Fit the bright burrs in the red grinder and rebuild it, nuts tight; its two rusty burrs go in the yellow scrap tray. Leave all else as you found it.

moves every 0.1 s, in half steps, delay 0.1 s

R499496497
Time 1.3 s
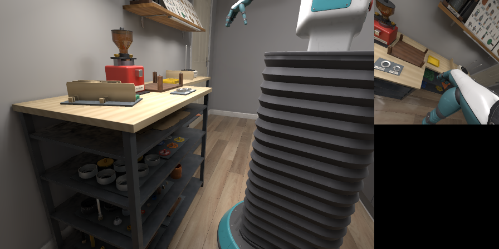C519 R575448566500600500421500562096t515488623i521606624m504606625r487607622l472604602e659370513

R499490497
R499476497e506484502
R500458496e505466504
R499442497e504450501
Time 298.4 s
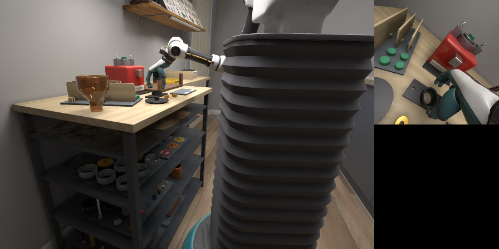C519 R465534503500600500407500537060t515510624i523584626m506584626r490540566l479539559e565505487

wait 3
R499498497
hold
hold
R498496499
hold
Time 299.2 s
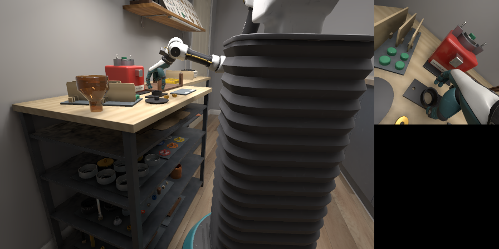C519 R465534502500600500407500537060t515510624i523584626m506584626r490540566l479539559e565505487

hold
R501516498
R503532497
R503536497501500498500
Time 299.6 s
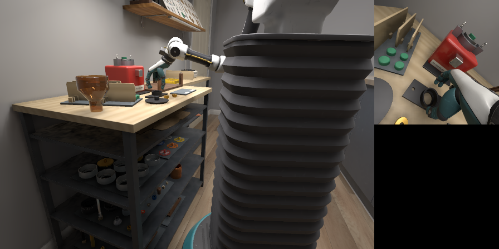C519 R464535503500600500407500537060t515510624i523584626m506584626r490540566l479539559e565505487

R501524498
hold
R501502498
hold
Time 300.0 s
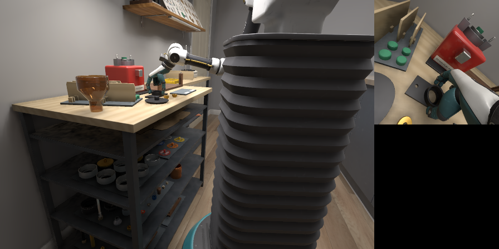C519 R465541502500600500407500537060t515509624i523584626m506584626r490540566l479539559e566506484

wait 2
Rt500507500i500495500m500494500
Rt500513500i500489500m500488500
Ri500488500m500488500
Rt500498500m500498500
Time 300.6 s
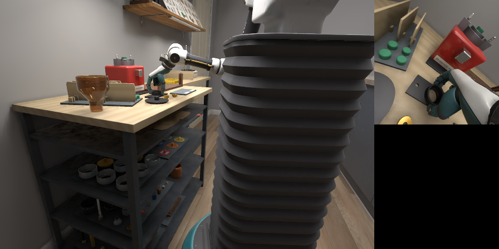C519 R465541503500600500407500537049t515515625i524579626m506579626r490540566l479539559e566506484

Rt501513498i500496499m500495498r500500499l500501499
Rt502528494i499491498m500489496r500500497l500500498
R501496498t503540489i498486497m500485495l501500497
R501482498t503537490i498484497m499484495r500500497l501500497
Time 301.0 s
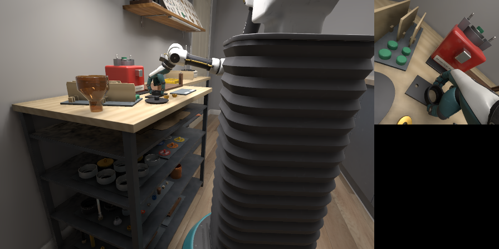C519 R465541503501600500407500537047t515516624i524577626m506578625r490540564l479539558e566506484

R499462497t503537489i498481496m499481494r500500497
R499432497r500500497l500500498
R496408499r500500497l500500498
R486392503
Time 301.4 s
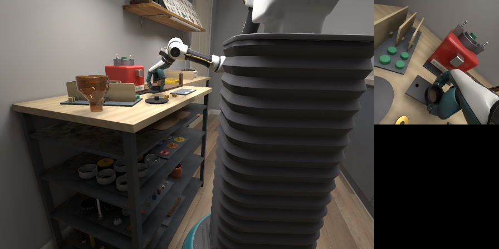C519 R465533503500600500407500537046t515517624i524577626m506578625r490540561l479539555e565505487

R473386509r500501497l500501498
R453390517
R438402524
R426412528r500501498l500501498
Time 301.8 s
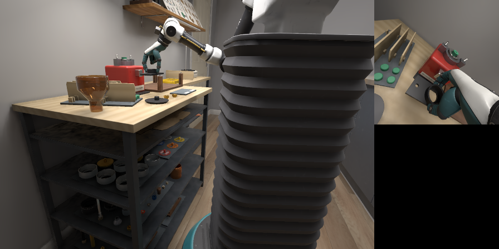C519 R458511505500600500407500537046t515517624i524577626m506578625r490540558l479540553e555500494

R418418532
R413426534
R410430537r499501499l500501499
R410432537502502501500
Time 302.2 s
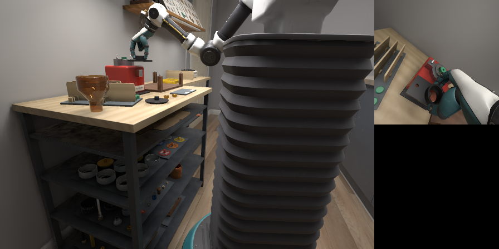C519 R441496512501600500407501537046t515517624i524577626m506578625r490541556l478541551e533492492

R412436536
R417448533
R428466529
R455496518
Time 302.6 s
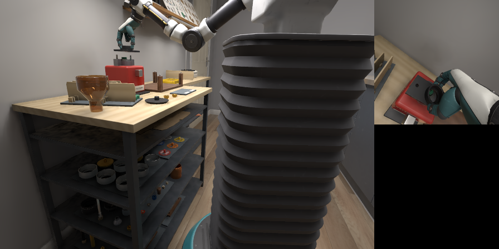C519 R424485519501600500407501537046t515517624i524577626m506578625r490542556l478542551e512478487

R478518507
R497522501
hold
hold
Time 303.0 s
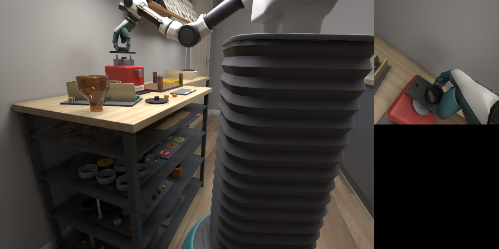C519 R419488521501600500407501537046t515517624i524577626m506578625r490542556l478542551e508473485

hold
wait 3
R505496498
hold
hold
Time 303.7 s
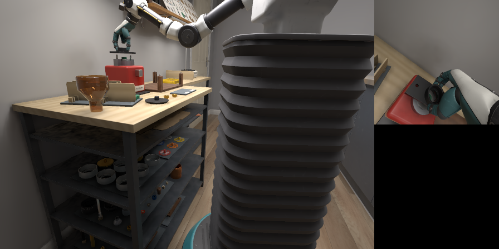C519 R419488521501600501407500538046t515517624i524577626m506578625r490542556l478542551e508474485

hold
R501498496500502500500
R502502494500504500500
R502506494
R503508497
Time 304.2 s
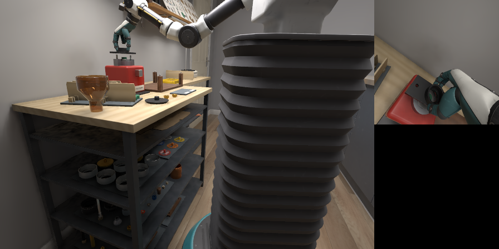C519 R419489521501600500408500539046t515517624i524577626m506578625r490542556l478542551e508474485

R503508499
R503506499
R503504497
R503504497
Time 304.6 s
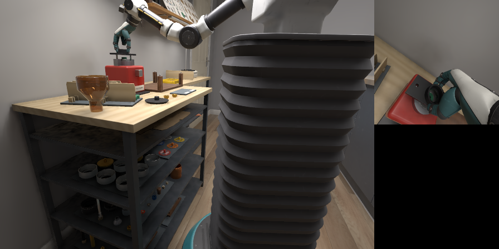C519 R419490521500600501408500539046t515517624i524577625m506578625r490542556l478542551e509475485

hold
hold
hold
hold
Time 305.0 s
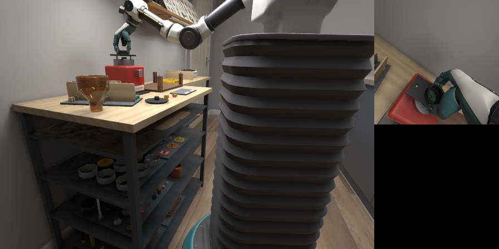C519 R419492521501600500408501539046t515516624i524577625m506578625r490542556l478542551e509476484

R503502499
R504510500
R504516500
R503516499
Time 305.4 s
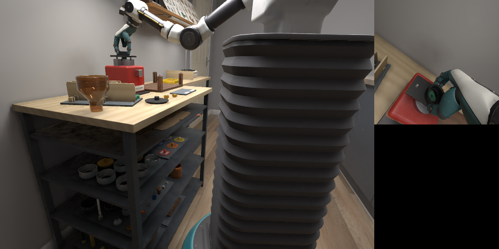C519 R420493521501600500408501539046t515516624i524577625m506578625r490542556l478542551e510476485

R503510497
hold
hold
hold
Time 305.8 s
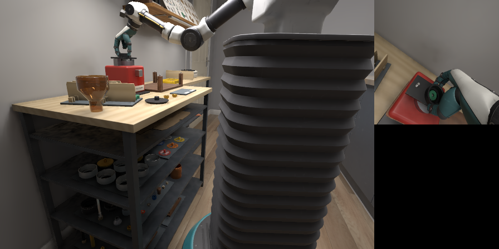C519 R420495521501600500408500539046t515516624i524577625m506577625r490542556l478542551e511477485

hold
Rt501519497i499490499m500490498r500501500
Rt500499500i500499500m500499500r500500499
Rt500498500i500502500m500502500r500499500
Rt500496500i500504500m500504500r500499500
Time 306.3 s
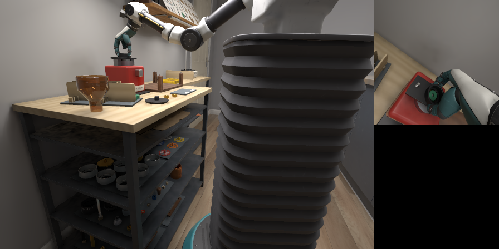C519 R420495521501600500408500539049t515515625i524578626m506578626r490542556l478542551e511477485

Rt500492500i500509500m500508500r500499502l500499501
Rm500508500r500499506l500499503
Rt500496500i500503500m500503500r500499505l501498506
Rt500501500i500499500l500499504
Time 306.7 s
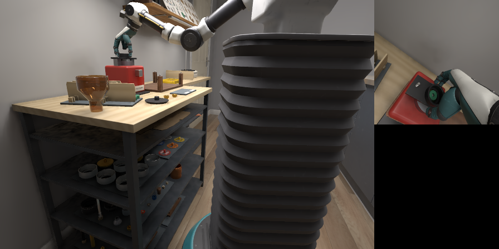C519 R420496521501600500408501539064t515507625i524586626m506586626r490540559l478541552e511477485

Rm501498500r500501504
Rr500500504l500500502
R501488498r500500504
R501476498
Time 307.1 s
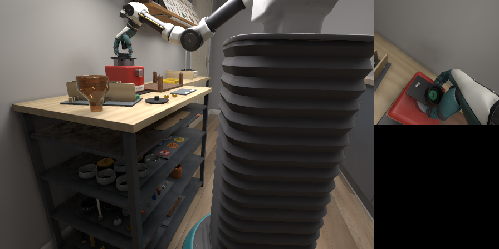C519 R420496521501600500408500539061t515509625i524585626m507585626r490540564l478540557e511477485

R503466499l501500502
R503464497r500500501
R503472497
Rl500499501
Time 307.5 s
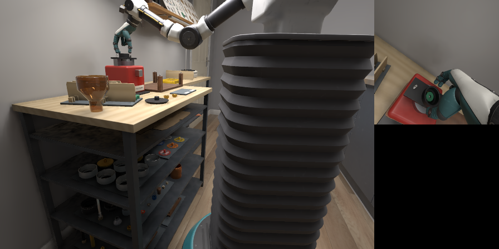C519 R420490521501600500408500539061t515509625i524585626m507585626r490540566l479540559e509475485

R503494499
hold
hold
R506478496t500505500i500495500m500494500
R514464490500498500500t500511500i500489500m500488500
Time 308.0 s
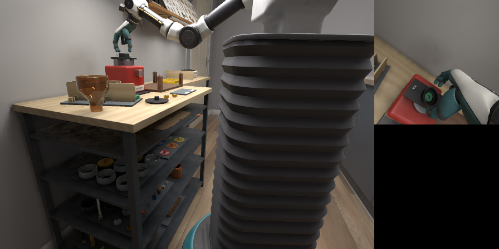C519 R420489521501600500408501539061t515509625i524585626m507585626r490540566l478539559e509475485

R536466477499494502500t500511500i500489500m500488500
R558488464500492500500t500510500i500495500m500494500
R579512454500490500500t500503500i500495500m500496500
R587530449500488500500t500499500i500498500m500499500
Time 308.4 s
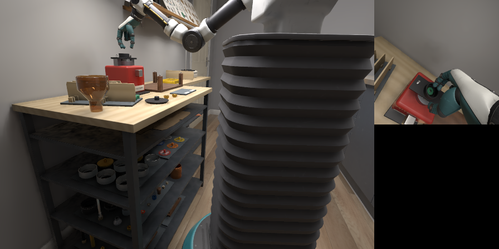C519 R427485517500600501407500536038t515521625i524574626m507573626r490540566l478539559e513478487

R592544447498488499500t500507499i500493499m500494499r500500499l501500499
R590548446498488499500t500501500i500498500m500499500r500500499l501500500
R588550445499488497500t500502500r500501500
R586550446501488498500i500502500r500500501l500500501
